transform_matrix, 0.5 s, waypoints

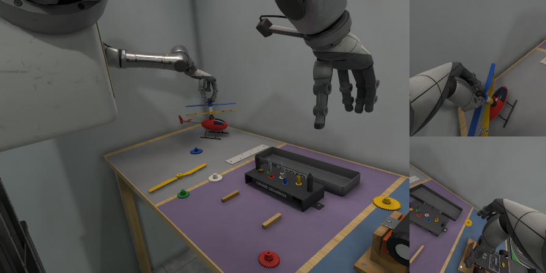R 482 -214 273, 0 0 -100, 100 0 0, 104, tips 9 -10 133, 25 112 135, 7 113 135, -11 113 131. L 677 501 177, 0 0 -100, -100 5 0, 12, tips 16 -37 134, 26 -65 135, 7 -64 135, -11 -44 65. Base. Camera 37 -474 424, 49 80 -34, 83 -55 -12
right matrix: 0.000 1.000 -0.002 0.482 1.000 0.000 -0.001 -0.214 -0.001 -0.002 -1.000 0.273; gripper: 0.104; thumb: 0.009 -0.010 0.133; index: 0.025 0.112 0.135; middle: 0.007 0.113 0.135; ring: -0.011 0.113 0.131
left matrix: -0.046 -0.999 0.003 0.677 -0.999 0.046 0.002 0.501 -0.002 -0.002 -1.000 0.177; gripper: 0.012; thumb: 0.016 -0.037 0.134; index: 0.026 -0.065 0.135; middle: 0.007 -0.064 0.135; ring: -0.011 -0.044 0.065
base: 0.000 0.000 0.000

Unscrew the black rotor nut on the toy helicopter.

right matrix: -0.001 1.000 -0.001 0.483 1.000 0.001 -0.001 -0.214 -0.001 -0.001 -1.000 0.273
left matrix: 0.801 -0.598 -0.003 0.677 -0.598 -0.801 0.000 0.501 -0.002 0.002 -1.000 0.174; gripper: 0.000; thumb: 0.017 -0.054 0.128; index: 0.024 -0.056 0.132; middle: 0.006 -0.057 0.132; ring: -0.011 -0.045 0.061
